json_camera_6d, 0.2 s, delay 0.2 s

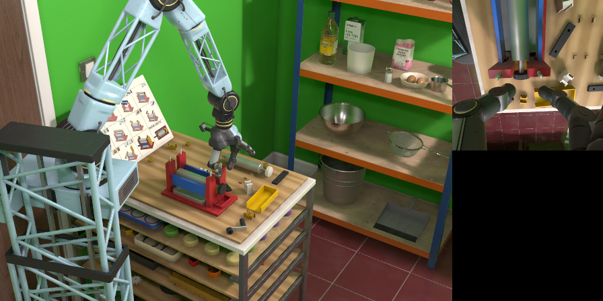R -5 63 2199, 1 84 54, 62 -43 66, 37, tips 0 -32 175, 30 124 157, 0 28 178, -30 124 157. Base. Camera 1347, 0 -86 -51
{"arm": {"position": [-0.005, 0.063, 2.199], "rotation": [-0.786, -0.325, 0.527, 0.619, -0.429, 0.658], "gripper": 0.037, "thumb": [0.000, -0.032, 0.175], "index": [0.030, 0.124, 0.157], "middle": [0.000, 0.028, 0.178], "ring": [-0.030, 0.124, 0.157]}, "base": [0.000, 0.000, 0.000]}

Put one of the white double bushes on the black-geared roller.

{"arm": {"position": [0.055, 0.038, 2.247], "rotation": [-0.473, -0.448, 0.758, 0.880, -0.285, 0.381], "gripper": 0.034, "thumb": [0.000, -0.030, 0.176], "index": [0.030, 0.124, 0.157], "middle": [0.000, 0.028, 0.178], "ring": [-0.030, 0.124, 0.157]}, "base": [0.000, 0.000, 0.000]}
